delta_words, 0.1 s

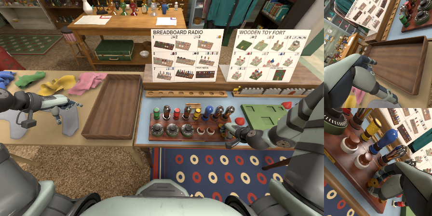R 321 585 263, 1 100 0, -6 0 100, 17, tips 12 24 104, 19 55 105, 4 53 105, -8 35 48. L -374 421 283, 0 100 0, -52 0 -86, 61, tips 12 11 103, 13 -89 104, 5 -36 62, -9 -34 55. Base. Camera 1396, 0 80 59, 100 0 0

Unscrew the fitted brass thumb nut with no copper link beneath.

R left 1 up 1 away 2 ccw 24 close 15t501516495i499492498m500495498r500501499 L right 0 tipaway 0 open 1t500500500i500499500m500500500r500500500 B500500500
